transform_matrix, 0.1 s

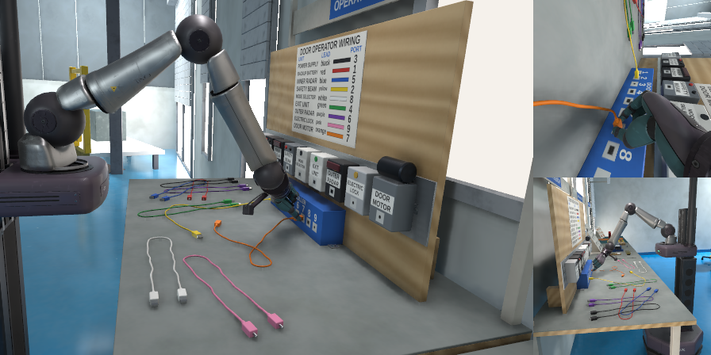R 672 76 48, 73 3 -69, -4 100 0, 2, tips 18 35 124, 15 60 125, 7 44 63, -10 43 56, -22 42 51. Base. Camera 227 -926 392, 32 92 -21, 95 -31 6
matrix: -0.685 -0.038 0.728 0.672 -0.027 0.999 0.027 0.076 -0.728 -0.002 -0.685 0.048; gripper: 0.002; thumb: 0.018 0.035 0.124; index: 0.015 0.060 0.125; middle: 0.007 0.044 0.063; ring: -0.010 0.043 0.056; little: -0.022 0.042 0.051
base: 0.000 0.000 0.000

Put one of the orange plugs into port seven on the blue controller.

matrix: -0.685 -0.037 0.727 0.671 -0.027 0.999 0.026 0.076 -0.728 -0.002 -0.686 0.048; gripper: 0.005; thumb: 0.018 0.032 0.124; index: 0.015 0.063 0.125; middle: 0.006 0.045 0.063; ring: -0.010 0.043 0.055
base: 0.000 0.000 -0.001
